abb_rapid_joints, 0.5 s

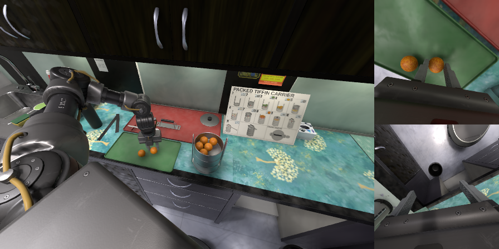R joints -5 132 -6 120 -57 30 128, 355 -523 327, 0 0 -100, 0 100 0, 110. L joints 93 65 -124 111 -61 -9 -7, 401 449 40, 0 0 -100, 63 -78 0, 37. Torso joints 804. Base. Head 33 44. Camera 119 44 664, 61 39 -69, 54 -84 0
T_ROB_R: MoveAbsJ [-5.0,132.1,-6.1,119.7,-56.9,29.9,128.4], vmax, fine, tool0;
T_ROB_R: g_MoveTo 110.0;
T_ROB_L: MoveAbsJ [93.1,64.6,-123.5,111.4,-60.7,-9.2,-7.0], vmax, fine, tool0;
T_ROB_L: g_MoveTo 37.5;
Set_torso [804.2];
Set_base [0.0,0.0,0.0];
Set_head [32.7,44.0];

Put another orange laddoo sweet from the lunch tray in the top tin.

T_ROB_R: MoveAbsJ [-4.9,132.0,-6.1,119.7,-56.9,29.9,128.3], vmax, fine, tool0;
T_ROB_L: MoveAbsJ [95.7,64.9,-122.5,113.6,-63.8,-8.3,-3.9], vmax, fine, tool0;
T_ROB_L: g_MoveTo 33.0;
